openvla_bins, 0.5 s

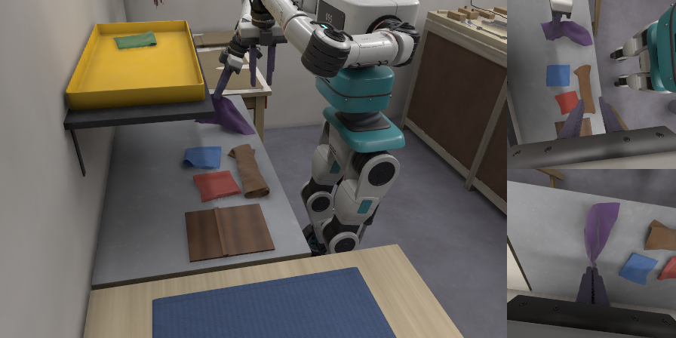R -135 -275 1482, -42 80 43, 21 55 -81, 2. L 23 -259 1170, -2 79 62, 98 -11 17, 36. Base. Camera 756, 1 -83 -56

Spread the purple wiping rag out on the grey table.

119 130 128 127 125 133 0 128 128 128 128 128 128 72 128 128 128
